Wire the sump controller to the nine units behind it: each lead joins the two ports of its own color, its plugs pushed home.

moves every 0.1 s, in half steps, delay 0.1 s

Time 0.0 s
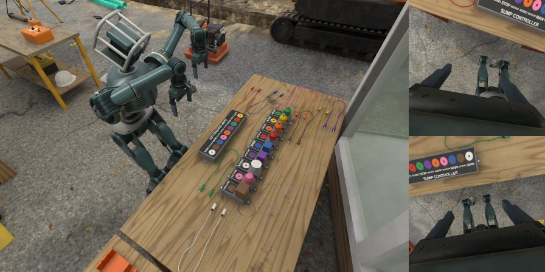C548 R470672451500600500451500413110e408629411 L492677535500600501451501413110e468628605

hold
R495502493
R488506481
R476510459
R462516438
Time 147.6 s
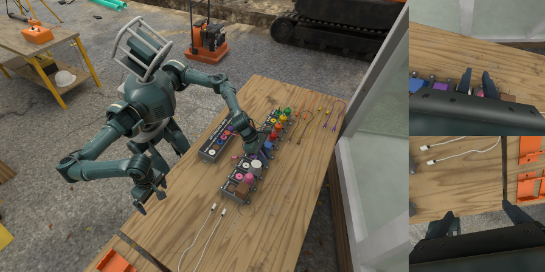C548 R448692345501600500449501414110e379662362 L561702389556574462443500418025e517662484

B510468533
B509470531
B508472529
B507475526
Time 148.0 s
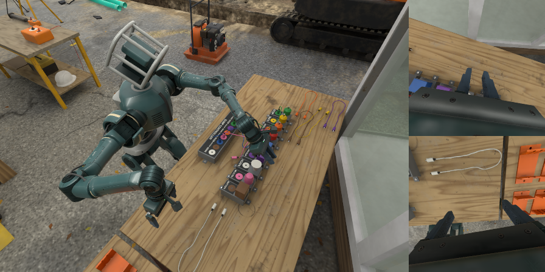C548 R461692333501600500459501409110e389662344 L568702389560574469453500412025e514662480

B507478523
B506481520
B505483517
B504486514
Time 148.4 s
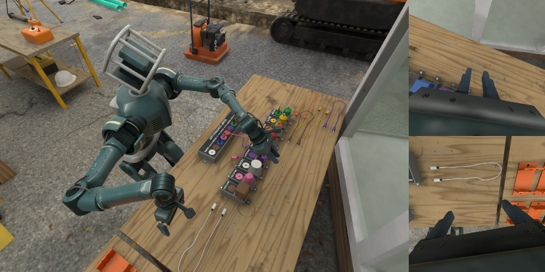C548 R469692327501600501465501406110e397662332 L573702390562574473459500409025e512662477

B503489511
B502493508
B501496504
hold
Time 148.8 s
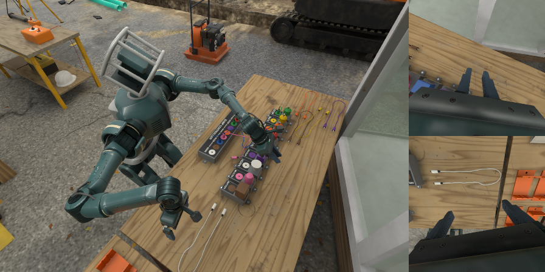C548 R473692324501600501468501405110e401662327 L575702391562574475462500408025e511662475

hold
hold
hold
hold
L491504509502498504500
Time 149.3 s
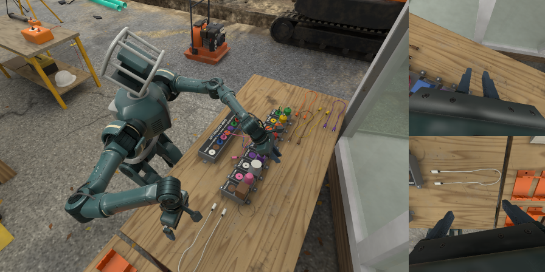C548 R473692324501600500468501405110e402662327 L575702391562574475462500408025e511662475

L479508524503498510500
L457514542506496519500
L438522556509494527500
L420526570513494533500e520486560
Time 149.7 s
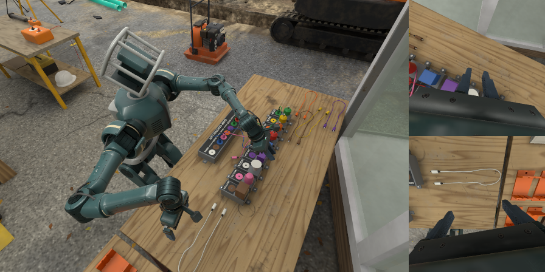C548 R473692324501600501468501405110e402662326 L568705397555581479464500407025e513661480

L407528581514492540500e520488564
L403534584514492542500e518496564
L405540581514492542500
L416552574514492542500
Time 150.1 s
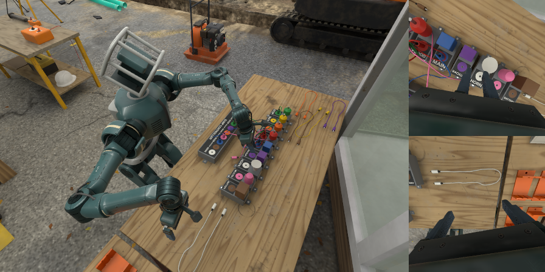C548 R473692324501600501468501405110e402662326 L549711415532594490469500405025e517659494

L425564565512492541500
L443570550508494535500
L458566538507494527500
L475548524504496517500
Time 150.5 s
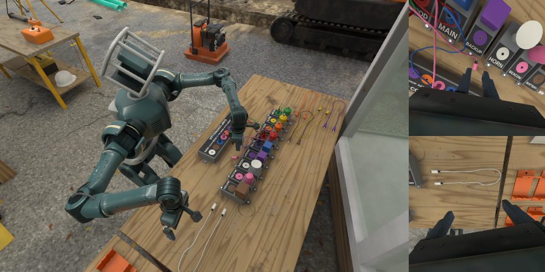C548 R473692324501600501468501405110e402662326 L536723426509600497474500403025e520666504

L488528515503498508500
hold
L498504502
hold
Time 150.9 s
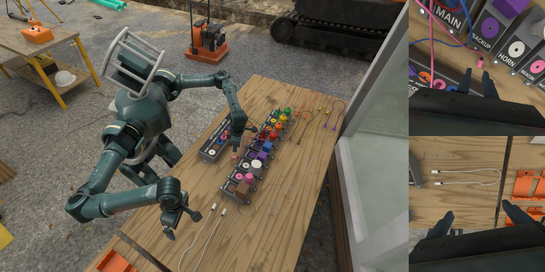C548 R473692324501600500468501405110e402662326 L532730430500600500476500403025e521671506

hold
L500510498499500494500
L500524496496500483500e501500506
L501540494495500473500e501502506
L501548492493502467500e500502502
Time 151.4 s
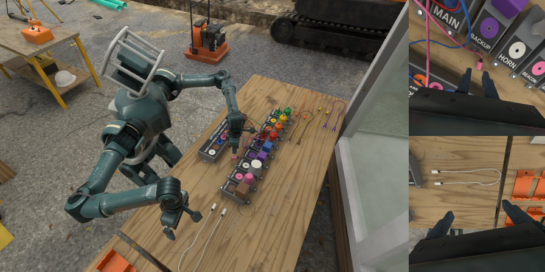C548 R473692324501600501468501405110e401661326 L532733430509600498476500403025e521671506

L503554490493502469500e500512500
L507548491493500475500
L507538495495500485500
L504530498
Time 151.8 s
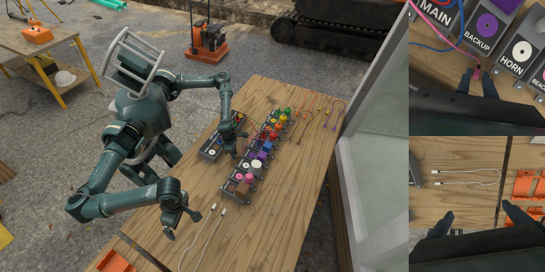C548 R473692324501600500468501405110e402662326 L533744428528596492475500403025e521673506

L504516498
hold
hold
hold
L500500500500500500475
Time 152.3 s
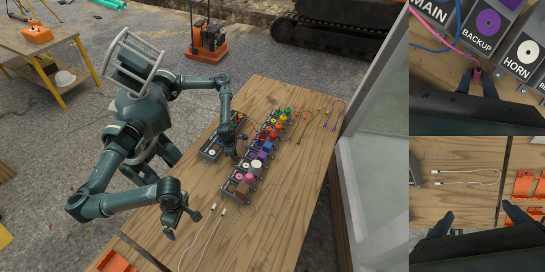C548 R473692324501600500468501405110e402662326 L533747427529595492475500403025e521675506

hold
hold
hold
hold
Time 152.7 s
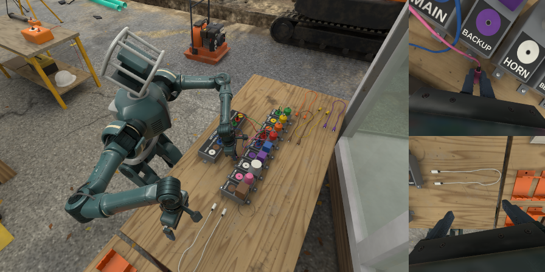C548 R473692324501600501468501405110e402662326 L533747427529595492475500403014e521675506

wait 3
L500484502500502500500
L501466506502506500500
L506442519502514500500
L512426535504524502500
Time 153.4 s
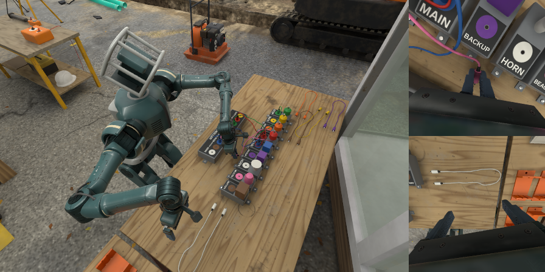C548 R473692324501600501468501405110e402662326 L534742428529595492472501404014e521674507

L520416558506532505500e493450570
L526414577506540505500
L531414588506544505500
L533420594508544505500
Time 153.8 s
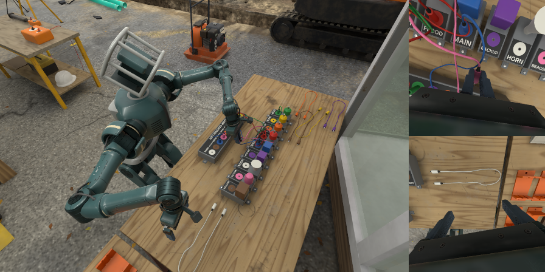C548 R473692324501600501468501405110e402662326 L539724442525596488448503415014e520664522

L536436600508542505500
L537452606508544505500
L541472613508544503500e463502585
L542488617506544503500e462508577
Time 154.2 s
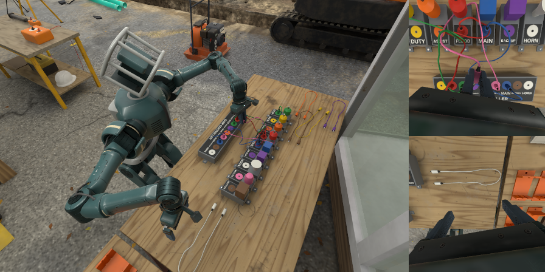C548 R473692324501600501468501405110e402662326 L547711465519597487423506436014e513662542

L544498621506544503500e463512567
L544502623508544503500
L544500623508544503500
L544502623506544503500
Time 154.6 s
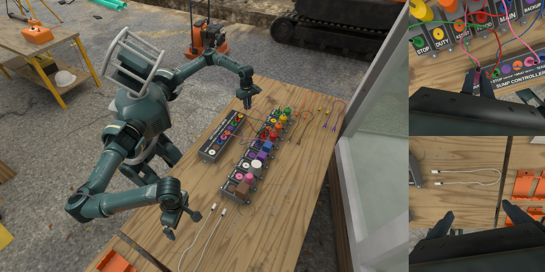C548 R473692324501600501468501405110e402662326 L557710491513598488407507464014e505664557

L546500621506546503500
L546502621508546501500
L542514615508544501500e489500511
L539530609508544501500
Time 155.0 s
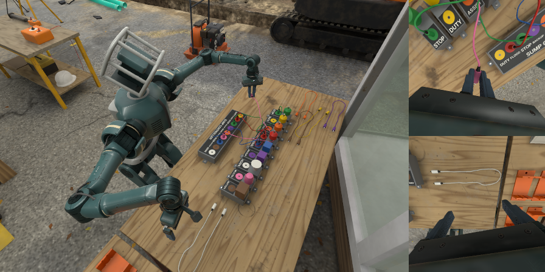C548 R473692324501600501468501405110e401662326 L568711518507599490400506496014e500668563

L536554596508544501500
L532580584508544501500
L526598577508544501500
L520606576510542501500
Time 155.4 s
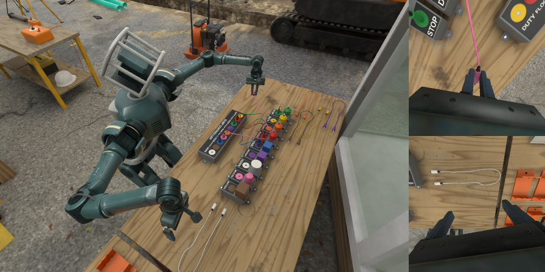C548 R473692324501600501468501405110e401662326 L576724535502600492405504530014e501671563

L515602574512536501500
L507590573514526501500
L499568568514516501500
L497544546510510501500
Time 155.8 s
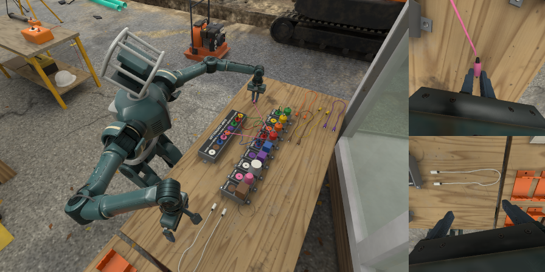C548 R472693323501600501468501405110e401662326 L580742542500600494414503550015e505678559

L502516502e505496494
Le504494496
L500500496
hold
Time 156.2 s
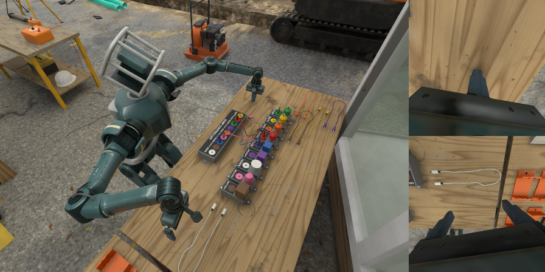C548 R473692324501600501468501405110e402662327 L579747548499600498416500554000e505679559

hold
hold
L498486500502502498531
L498470498504504498500
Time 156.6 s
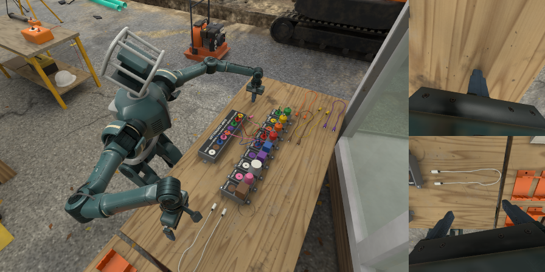C548 R473692324501600501468501405110e402662326 L579747548499600499416500554000e505679558

L495448493511510493500
L493428485517518488500
L488410479524526482500
L487400474528530479500
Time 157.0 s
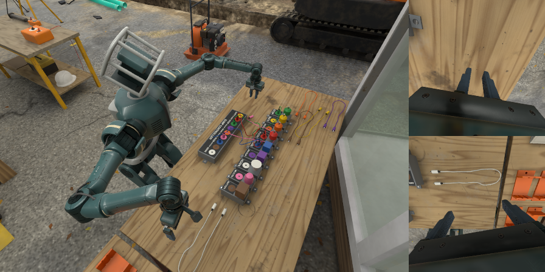C548 R473692324501600500468501405110e402662326 L578734546507599509422500563031e502675562

L485398470531530475500
L482404462531530471500e474472521
L475426447525532472500
L467454432520534478500
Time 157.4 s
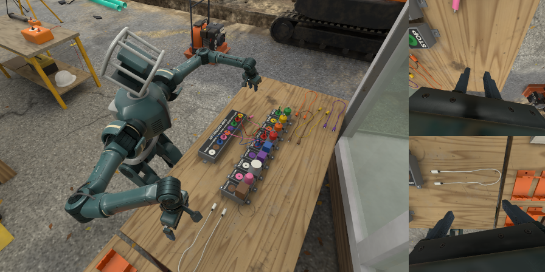C548 R473692324501600500468501405110e402662326 L574712538532591526438499579031e496669568

L460492417514534483500
L457524409507532487500
L459554413503528492500
L464574424500522498500
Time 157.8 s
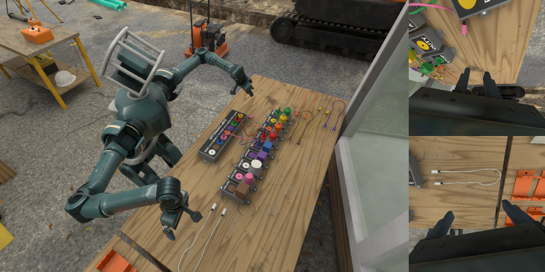C548 R473692324501600500468501405110e402662326 L565712520549584524459498591031e494669570

L472580443498514502500
L480574462e515510488
L488554477498502502500
L493532487498502502500
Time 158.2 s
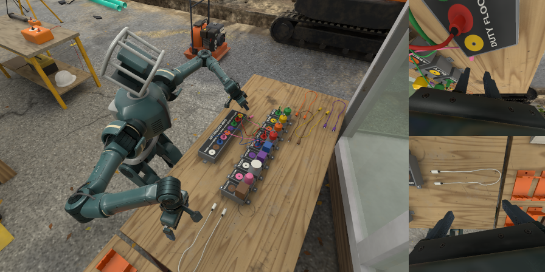C548 R473692324501600500468501405110e402662326 L559728509551584518468499595031e497672567

L496514496
hold
L500500500
hold
L502502500
L508510497500502500500
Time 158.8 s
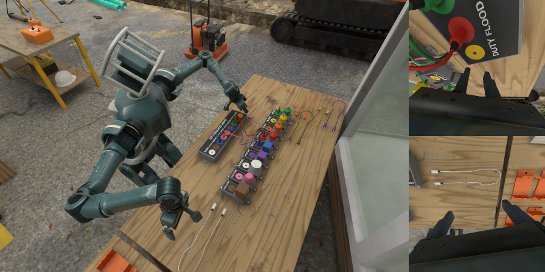C548 R473692324501600500468501405110e402662326 L558731508550585517468500595031e498673566

L517518494500504500500
L521522492500506500500
L521520492500506500500
L515516495
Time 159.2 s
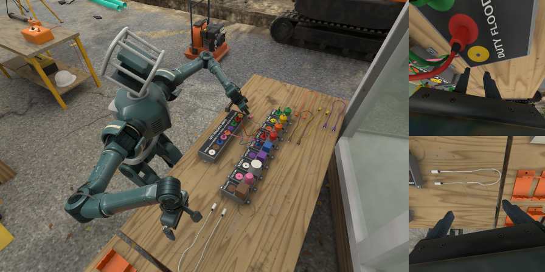C548 R473692324501600500468501405110e402662326 L561734507550585516470500595031e500673565

hold
hold
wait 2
L512520501
L516524502
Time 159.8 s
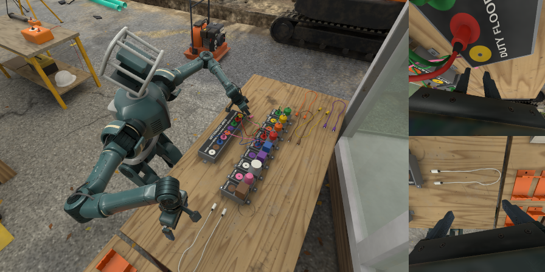C548 R472692324501600501468501405110e401662326 L562734506551585515472500596030e500673564

L518528502
L504506500
hold
L502500498
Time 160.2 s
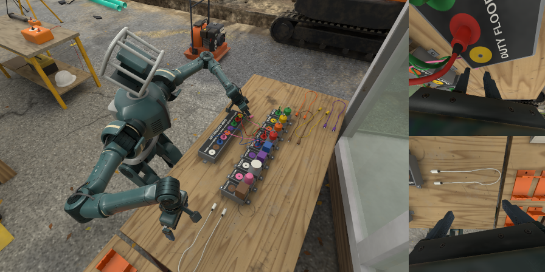C548 R473692324500600500468501405110e401662326 L562735506550585514473500596031e500674564

hold
hold
hold
L496490500
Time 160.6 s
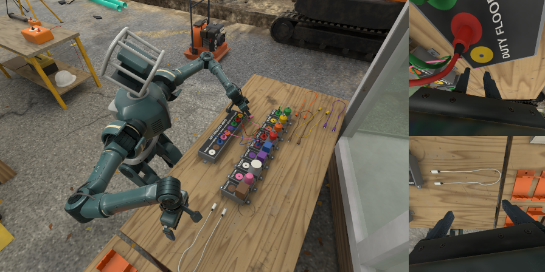C548 R473692324501600500468501405110e402662326 L562735505551585515472500596031e500674564

L492478499
L490478497
L486488497
L490494497
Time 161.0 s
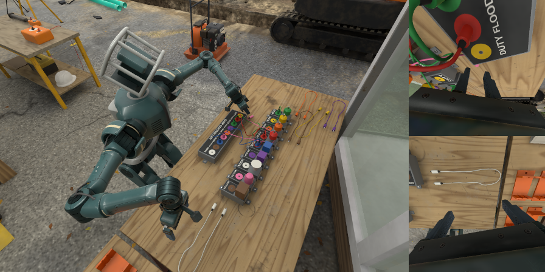C548 R473692324501600500468501405110e402662326 L560731505551585515472500596031e500673565

L496498500
hold
hold
L500486500498500502494
L502472498498498504500
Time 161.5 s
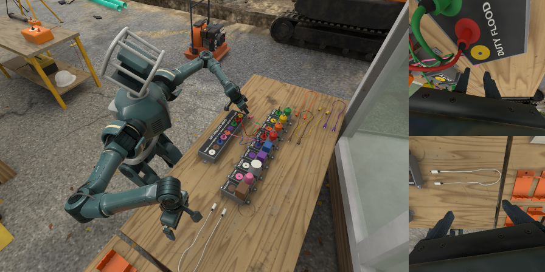C548 R473692324501600500468501405110e402662326 L559731505551585515472500596031e499673565

L506458499495494508500
L512456499493490513500
L518472502490484521500
L520498502489482529500
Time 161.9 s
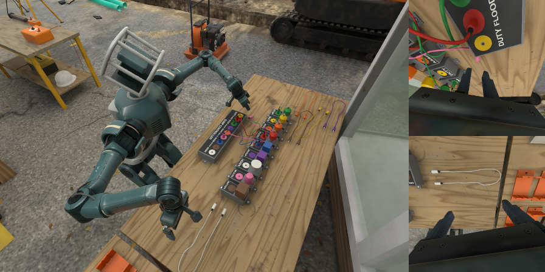C548 R473692324501600500468501405110e402662326 L561723505545588514468501595025e500670564

L518522500489482529500
L514536499490484523500
L510534501495490514500
L506522501497494506500
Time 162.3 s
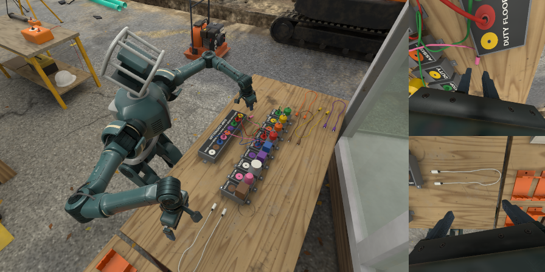C548 R473692324501600500468501405110e402662326 L565726505525596512455501589025e504670559

L502510500
hold
hold
L502514502
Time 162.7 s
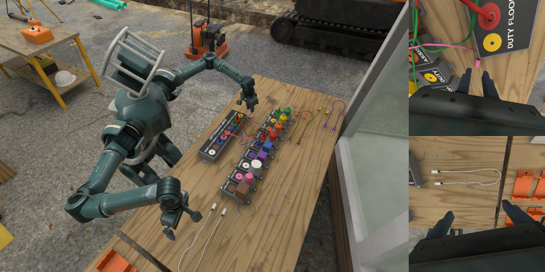C548 R473692324501600500468501405110e402662326 L566729505522597511453500588025e505671558

L506528505500500502500e500502500
L511548509500498502500
L513562511502498500500
L511564511
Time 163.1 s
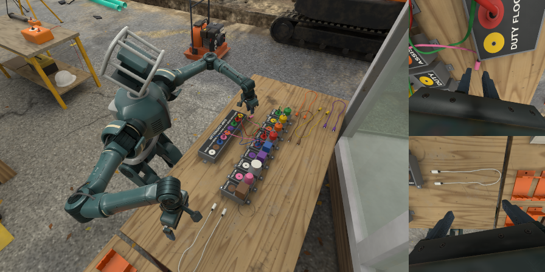C548 R473692324501600500468501405110e401662326 L567735506521597511453500588025e506672558

L509554509
L506536505
L504522502500498500500
L502510500
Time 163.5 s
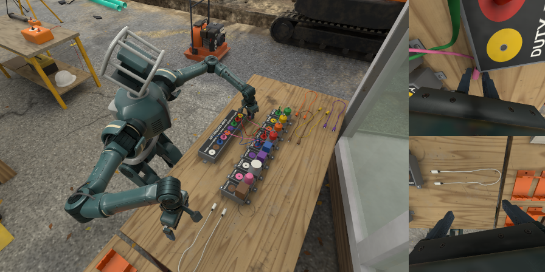C548 R473692324501600500468501405110e401662326 L569747508521597512452499588025e507677556

hold
hold
L498502498500500500475
L496502498
